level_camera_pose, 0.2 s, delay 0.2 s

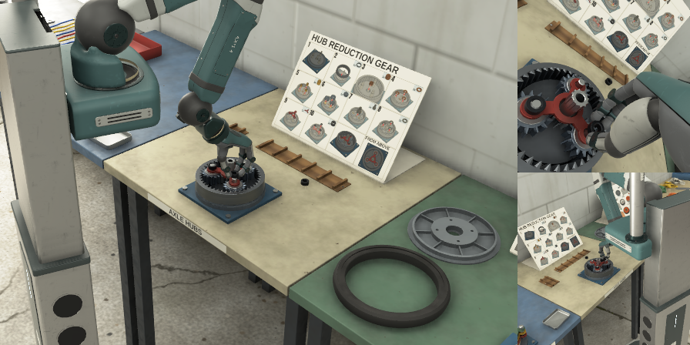R -28 986 1553, 0 100 0, 85 0 53, 14, tips 15 32 124, 24 61 125, 6 61 125. Base. Camera 1084, 2 54 84, 100 -3 0
R493746638500600500585500553014t500500500i500500500m500500500 B500500500

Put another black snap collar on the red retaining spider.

R493750638500600501585500552000t500510497i499493498m500496498
